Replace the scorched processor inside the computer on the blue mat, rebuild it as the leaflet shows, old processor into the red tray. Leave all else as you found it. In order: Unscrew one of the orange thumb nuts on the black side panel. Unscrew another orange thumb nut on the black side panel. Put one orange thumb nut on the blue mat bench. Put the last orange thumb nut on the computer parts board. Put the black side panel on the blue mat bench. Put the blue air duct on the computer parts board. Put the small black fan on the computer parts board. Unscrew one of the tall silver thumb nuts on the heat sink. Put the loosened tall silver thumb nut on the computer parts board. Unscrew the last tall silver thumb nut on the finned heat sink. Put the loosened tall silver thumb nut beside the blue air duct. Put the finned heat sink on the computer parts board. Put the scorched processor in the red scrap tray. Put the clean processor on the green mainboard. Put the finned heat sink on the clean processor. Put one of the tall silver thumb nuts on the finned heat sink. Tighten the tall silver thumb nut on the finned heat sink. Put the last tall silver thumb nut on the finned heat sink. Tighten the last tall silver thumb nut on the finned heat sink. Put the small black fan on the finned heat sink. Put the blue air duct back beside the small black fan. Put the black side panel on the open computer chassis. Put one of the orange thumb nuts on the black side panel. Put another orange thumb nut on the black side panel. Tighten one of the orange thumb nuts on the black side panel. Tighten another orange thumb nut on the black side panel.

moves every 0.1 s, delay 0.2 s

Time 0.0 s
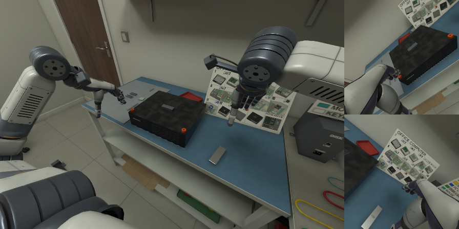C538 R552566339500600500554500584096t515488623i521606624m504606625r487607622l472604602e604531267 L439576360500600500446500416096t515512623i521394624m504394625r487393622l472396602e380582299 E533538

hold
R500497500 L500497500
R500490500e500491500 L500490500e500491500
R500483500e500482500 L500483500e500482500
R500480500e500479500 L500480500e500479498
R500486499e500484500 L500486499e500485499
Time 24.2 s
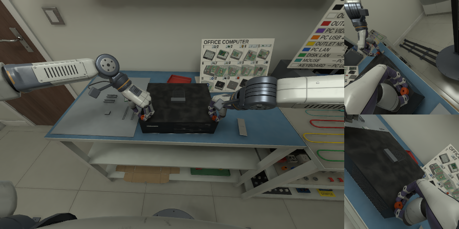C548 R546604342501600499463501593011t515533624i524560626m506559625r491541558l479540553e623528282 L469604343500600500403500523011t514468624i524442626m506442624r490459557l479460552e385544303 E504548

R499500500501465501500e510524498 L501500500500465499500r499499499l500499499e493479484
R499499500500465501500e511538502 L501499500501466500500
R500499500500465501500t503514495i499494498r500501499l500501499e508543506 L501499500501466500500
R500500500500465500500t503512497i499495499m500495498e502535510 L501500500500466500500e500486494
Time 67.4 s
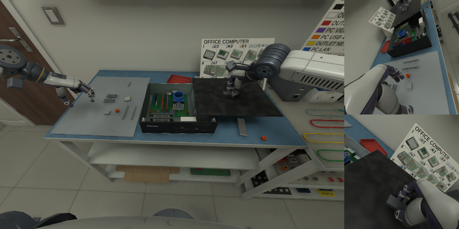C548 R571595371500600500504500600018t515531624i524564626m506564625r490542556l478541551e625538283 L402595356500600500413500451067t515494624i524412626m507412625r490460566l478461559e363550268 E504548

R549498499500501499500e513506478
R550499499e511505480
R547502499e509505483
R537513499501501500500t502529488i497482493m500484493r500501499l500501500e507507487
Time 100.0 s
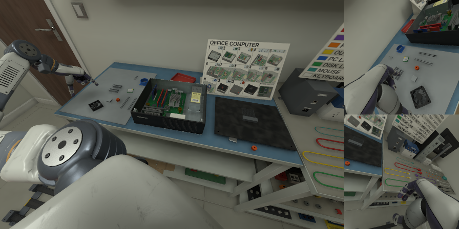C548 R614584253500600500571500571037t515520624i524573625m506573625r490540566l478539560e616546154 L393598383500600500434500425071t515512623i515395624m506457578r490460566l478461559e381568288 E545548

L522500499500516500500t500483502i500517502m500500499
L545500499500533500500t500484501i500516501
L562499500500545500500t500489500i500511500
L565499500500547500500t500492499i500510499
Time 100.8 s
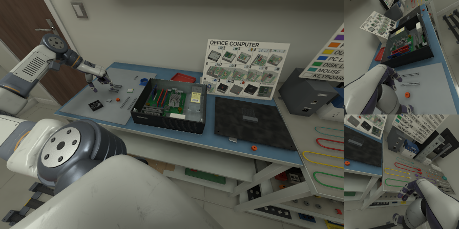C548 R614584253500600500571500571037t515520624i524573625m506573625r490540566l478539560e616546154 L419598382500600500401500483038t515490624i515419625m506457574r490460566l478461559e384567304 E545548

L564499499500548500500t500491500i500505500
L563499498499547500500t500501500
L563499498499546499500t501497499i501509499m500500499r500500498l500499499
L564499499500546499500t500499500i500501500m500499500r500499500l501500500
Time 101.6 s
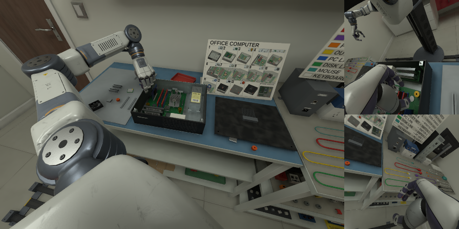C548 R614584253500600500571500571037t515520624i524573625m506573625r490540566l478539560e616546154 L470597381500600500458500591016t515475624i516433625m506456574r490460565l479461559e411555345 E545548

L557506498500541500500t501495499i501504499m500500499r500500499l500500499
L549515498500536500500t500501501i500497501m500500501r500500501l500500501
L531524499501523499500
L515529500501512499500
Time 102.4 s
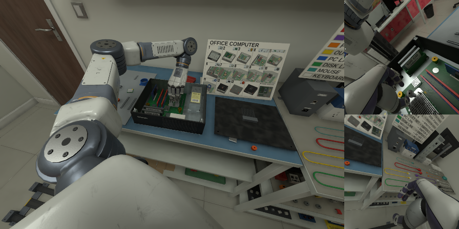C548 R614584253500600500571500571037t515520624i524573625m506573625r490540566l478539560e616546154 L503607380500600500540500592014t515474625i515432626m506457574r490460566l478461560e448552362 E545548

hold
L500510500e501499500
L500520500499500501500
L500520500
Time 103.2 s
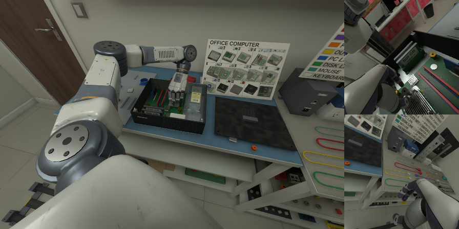C548 R614584253500600500571500571037t515520624i524573625m506573625r490540566l478539560e616546154 L503614380500600499540501592013t515473625i515433625m506457574r490460566l478461560e449553362 E545548

Lt500500499i501505500
L500500500t500497499i500502499
Lt501492498i501507498m500500499r500500499l500500499
Lt502486496i502511496m500500497r500500497l501500497
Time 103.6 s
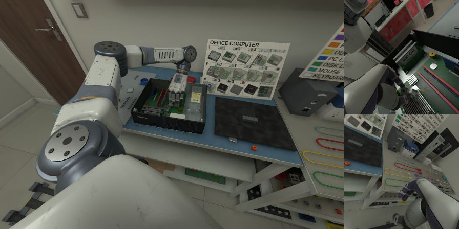C548 R614584253500600500571500571037t515520624i524573625m506573625r490540566l478539560e616546154 L503614380500600499540501592007t515470625i516438626m506457574r490460566l479461560e449553362 E545548

Lt502483495i502514495
Lm500500497r500500497
Li502514495m500500497r500500497l501500497
Lm500500497
Lm500500497r500500497
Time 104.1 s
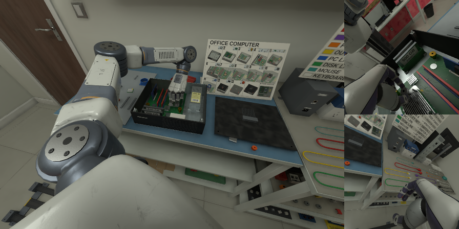C548 R614584253500600500571500571037t515520624i524573625m506573625r490540566l478539560e616546154 L503614380500600499540501592005t515468624i515439625m506457571r490460563l479461557e449553362 E545548

Lm500500497r500500497l500500498
hold
Lm500500497r500499497l500499498
L500500500500486500500
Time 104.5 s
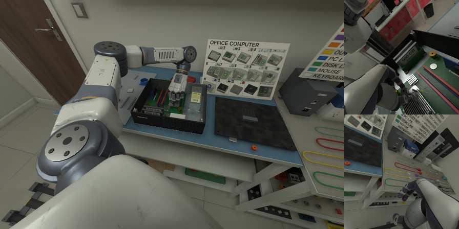C548 R614584253500600500571500571037t515520624i524573625m506573625r490540566l478539560e616546154 L503614380500600499540501592005t515468624i516439625m506456567r491460559l479461554e449553362 E545548

L500500500501462499500m500500497l500499499
L500500500501443499500e461503490
L499500500500435499500m500499498r499499499l500499499
L500500500499434500500
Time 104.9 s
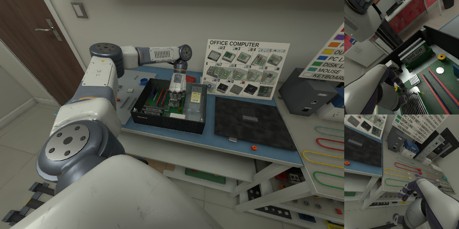C548 R614584253500600500571500571037t515520624i524573625m506573625r490540566l478539560e615546154 L503614380500600500509500600005t515468624i516439625m506456564r491459557l479460552e445554361 E545548

L500500500500434500500
L500499500500435499500
L499499500500437499500t503485495r500498499l500499499
L500500500500441499500
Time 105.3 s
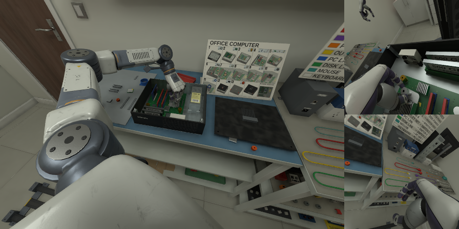C548 R614584253500600500571500571037t515520624i524573625m506573625r490540566l478539560e616546154 L503615380499600500428499570005t514468624i516439625m506455563r490458557l479459551e426556355 E545548

L500500499500447499500
L500499499501453499500
L500499499501456499500
L501499499501457500500
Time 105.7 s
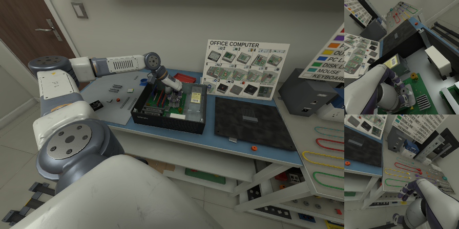C548 R614584253500600500571500571037t515520624i524573625m506573625r490540566l478539560e616546154 L503615381500600499400500500005t515467624i516439625m506455563r490457556l478458550e410557344 E545548

L501500499500457500500
L501500499500457500500
L501500499500455500500
L501499499501454500500
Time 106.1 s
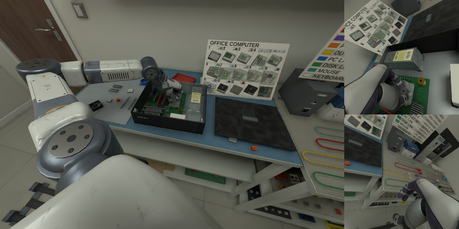C548 R614584253500600500571500571037t515520624i524573625m506573625r490540566l478539560e616546154 L503615381500600499417500444005t514467624i516439625m506455563r490457556l478458550e405557339 E545548

L501499499501450501500
Re499500500 L501500500500445501500t505485496e538496529
L501500500500439501500
L501499500500435501500
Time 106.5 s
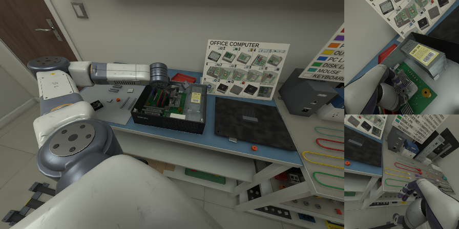C548 R614584253500600500571500571037t515520624i524573625m506573625r490540566l478539560e616546154 L502615380501600499468500405005t514467624i516439625m506455563r490457556l478458550e410557343 E545548

L502500500500433502500
L502499500500434502500e561498526
Re500500500 L501497500500443502500t502491498i501509498
Re500501501 L501492500500466502500t501498500i500501500e528494509
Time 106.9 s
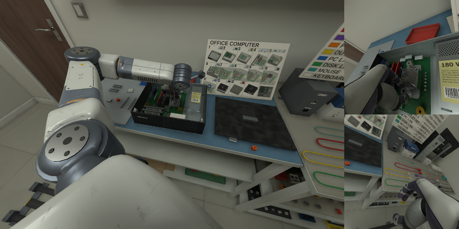C548 R614584253500600500571500571037t515520624i524573625m506573625r490540566l478539560e616545154 L502614380502600499552498414005t516467625i516439625m506455563r490457556l478458550e429555356 E545548

L501489500500496501500t500502500i500498500e505488501
L501490500500530501500t500504500i500497500e482487494
L500496499500554501500t500505500i500495500e459497486
L500500500500565500500t500505500m500501505r500502504l500502504
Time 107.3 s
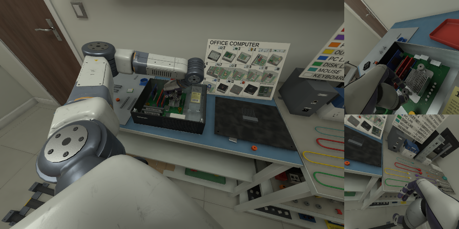C548 R614584253500600500571500571037t515520624i524573625m506573625r490540566l478539560e615545154 L503611380501600500577499436006t515468625i516438625m506455563r490457556l478458550e441552360 E545548

L499501500501566500500m500501504r500501503l500501503
L499500500501566500500m500500506r500502507l501502506
L499499499501563500500m500500504r500501504l500501502
L500499500501556499500r500500504l501502503
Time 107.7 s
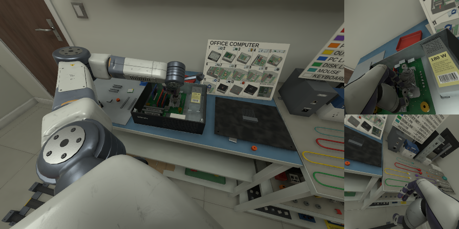C548 R614584253500600500571500571037t515520624i524573625m506573625r490540566l478539560e616546154 L503612380500600499503499400014t515473625i516433626m506456566r490458559l478459553e423553353 E545548

L500500500501551499500i499500500m500500502r500500502l501501503
L500500501501548499500m500500502r500500502
L500500501500547499500m500500502r500500502
L499500501500545499500m500500502r500500502l500500501
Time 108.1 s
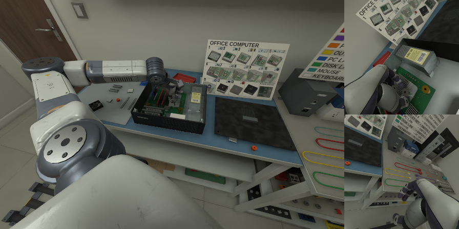C548 R614584253500600500571500571037t515520624i524573625m506573625r490540566l478539560e616546154 L503611380499600500434499425014t515474625i515433626m507456570r490459564l479461558e407557342 E545548

L500500501500545499500m500500502r500501501
L500500501500545499500m500500502r500501501
L500500501500546499500m500500502
L500500501500549500500
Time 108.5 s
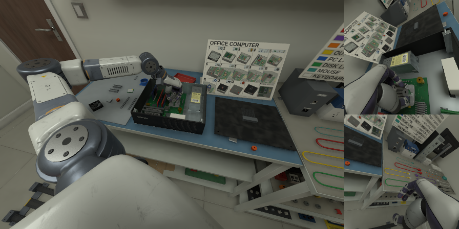C548 R614584253500600500571500571037t515520624i524573625m506573625r490540566l478539560e616546154 L503611380500600500403500476014t515474625i515433626m507457573r490459566l479461559e405557340 E545548

Re500501500 L501500500500554500500e533494525
L501500499500559500500
L501500500500563500500
L500501500500566500500e555492528
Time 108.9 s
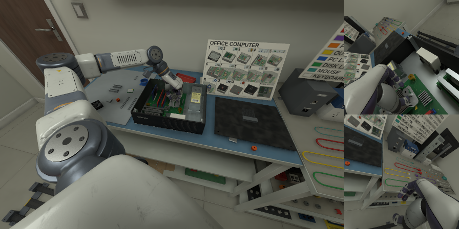C548 R614584253500600500571500571037t515520624i524573625m506573625r490540566l478539560e616546154 L503612380500600500410500543014t515474625i515433626m507457574r490460566l479461559e414556347 E545548

L500501500500567500500
L500500500501568501500e555491520
L500500499501567501500
L500502500501558501500t500494500i501507500e540492510
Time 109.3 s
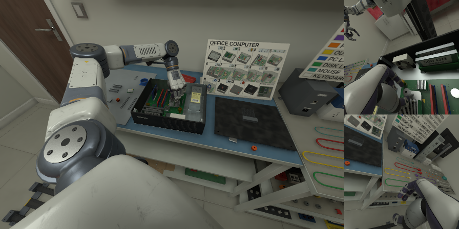C548 R614584253500600500571500571037t515520624i524573625m506573625r490540566l478539560e616546154 L503611380502600500476500597014t515473625i515433626m507457574r490460566l479461559e433553357 E545548

L500508500500534502500
L499511501501513502500i501507500
Lt499495500i500506500
Lt500496498i500506498
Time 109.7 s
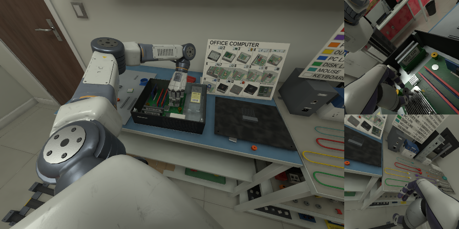C548 R614584253500600500571500571037t515520624i524573625m506573625r490540566l478539560e615546154 L503613380501600500538500592007t515469625i516438626m507457574r490460566l479461559e448550362 E545548

Lt502490497i502512496m500500498r500500498l500499499
Lt503485495i503516494m500500497r500500497l501500497
L500501500500498500500i503516494
L500501501500480500500m500500497r500500497l501499497
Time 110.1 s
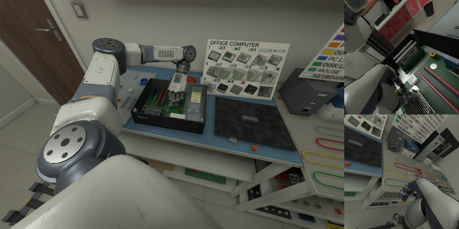C548 R614584253500600500571500571037t515520624i524573625m506573625r490540566l478539560e616546154 L503614380501600500539500592006t514468624i515439626m507456573r490460565l479461558e449551362 E545548

L499501501499456500500m500500497r500500497l501499497
L499500502499439500500m500500497
L499500501499433500500m500500497r500500497l500500498e452502485
L499500501500432501500
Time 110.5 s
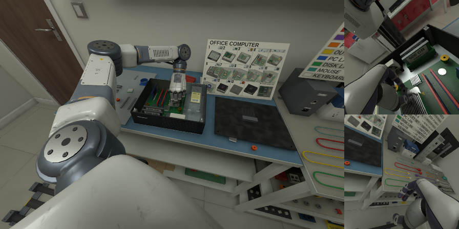C548 R614584253500600500571500571037t515520624i524573625m506573625r490540566l478539560e615546154 L503614380500600500504500600005t514468624i516440625m507456569r490460561l479460555e445552361 E545548

L499500500500432500500i502515495m500500497r500499497l500500498
L498500500500435500500
L498500500500438499500m500500497l500499499
L499500499500443499500t504486496m500500497r499499498l500499499
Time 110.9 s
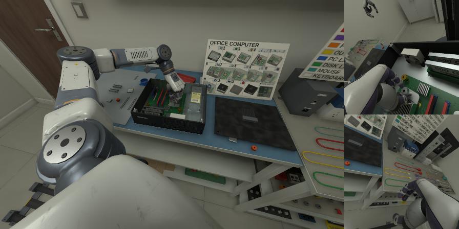C548 R614584253500600500571500571037t515520624i524573625m506573625r490540566l478539560e616546154 L503614381499600500424499565005t514468624i516439625m507456566r490459558l479460553e425554354 E545548

L500500499500449499500
L500500499500454499500t505486496m500499498l500499499
L500500499500455499500r500498499
L500500499501456500500
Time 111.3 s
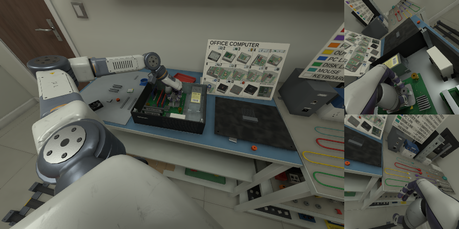C548 R614584253500600500571500571037t515520624i524573625m506573625r490540566l478539560e616546154 L503614381499600499400499496005t514468624i516439625m507456563r490458556l479459551e410556344 E545548

L501500498500456500500
L501500498500455500500
L501500498500455500500
L501500499501453500500
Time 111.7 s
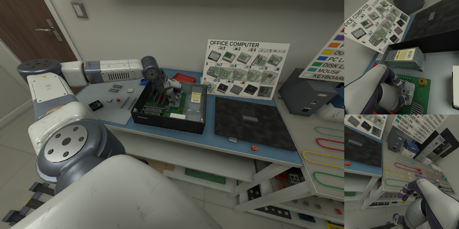C548 R614584253500600500571500571037t515520624i524573625m506573625r490540566l478539560e616546154 L502614381500600499419499441006t514468624i516439625m507455562r490457556l478459551e405557340 E545548

L502500499501448500500e529495524
Re499498500 L502500499500442500500e541490531
L502500499500437501500
L502500500500435501500
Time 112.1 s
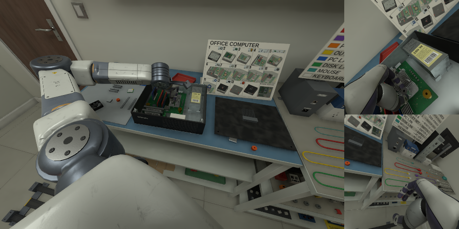C548 R614584253500600500571500571037t515520624i524573625m506573625r490540566l478539560e616546154 L502615381500600499473499404006t514468624i516439626m507455562r490457556l478459551e411557345 E545548

L502500500500434501500
L502500500500434501500i502514496e560496523
Re500501500 L502496500501448502500t503493498i501507498
L502492500501473502500t500501500i500499500
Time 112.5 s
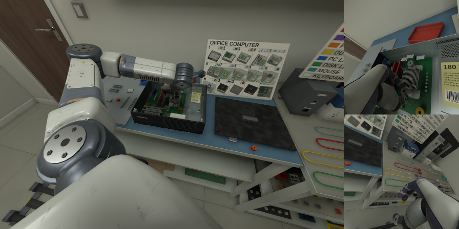C548 R614584253500600500571500571037t515520624i524573625m506573625r490540566l478539560e616545155 L502614380501600499556498417006t514468624i516439625m507455562r490457556l478459551e431553357 E545548

L501491501500507500500t500503500i500498500e496496498
L501492501500538499500t500504500i500496500e473495491
L500497499500558500500t500504500i500495499m500501503r500502502l500501501e455500484
Re500498500 L499499499500566500500i500496500m500501504r500501504l500501503
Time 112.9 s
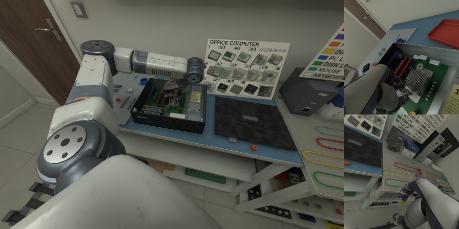C548 R614583253500600500571500571037t515520624i524573625m506573625r490540566l478539560e615545154 L502611380500600499573499432009t514470624i515437626m507455562r490457556l478459551e441551360 E545548

L499501500500566500500t501501500m499501508r500502507l501502506
L500501500500565499500m499500508l500500504
L501499499501561498500r500500504l500500502
L499499499501555498500m500500504r500500502l500500502
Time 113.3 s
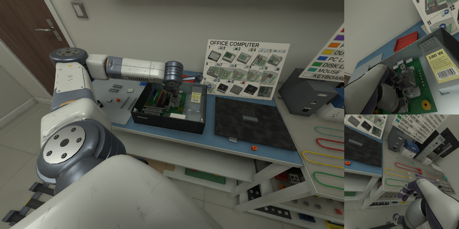C548 R614584253500600500571500571037t515520624i524573625m506573625r490540566l478539560e616545154 L503611380499600499496499400014t514473624i515432626m506457568r490459561l479460555e422554352 E545548

L499499500500550498500m500500502r500500502
L500500501500547499500m500500502
L500500501500545499500r500500502l500500502
L500500501500545499500r500501501
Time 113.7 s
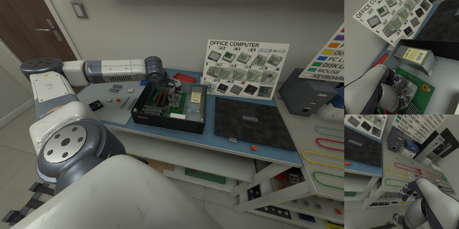C548 R614584253500600500571500571037t515520624i524573625m506573625r490540566l478539560e616545154 L503611380499600499430499429014t515473624i515432626m506457573r490459564l478460557e407557341 E545548

L500499501500545498500r500501501
L500500501500545499500
L500500501500546499500l501501501
Re499500500 L501500500500550500500e527493522
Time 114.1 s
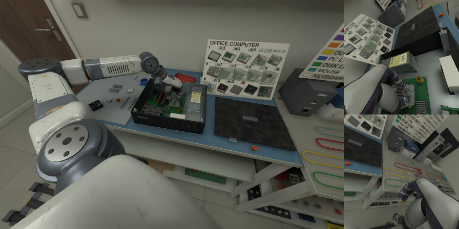C548 R614584253500600500571500571037t515520624i524573625m506573625r490540566l478539560e616545154 L503611380500600500402500481014t515473624i515432626m506457574r490460566l478460559e406557340 E545548

L501500500499555500500
L501499501500561500500
L500501500500565500500
L500501500500567500500e557493528
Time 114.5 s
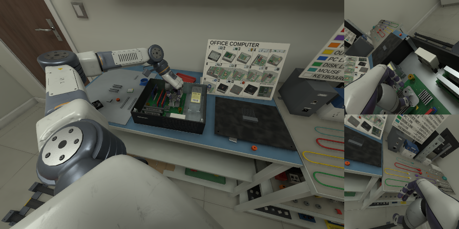C548 R614584253500600500571500571037t515520624i524573625m506573625r490540566l478539560e616545154 L503611381500600500412500548014t515473624i515432626m506457574r490460566l479461560e415555348 E545548

L500500500500567500500
L500500500500567501500
L500501499500566501500t500499500i500503499e547495513
L500504499500551501500t500495500i500507500
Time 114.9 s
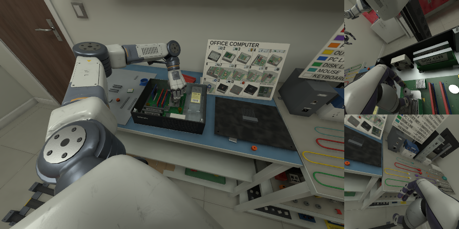C548 R614584253500600500571500571037t515520624i524573625m506573625r490540566l478539560e616545154 L503611381501600500483500599013t515473624i515432626m506457574r490460566l479461560e435552358 E545548

L500509500500527501500i500506500
L499511500t500495500i500505500
Lt500496500i500504500
Lt500497499i500506499l500500499
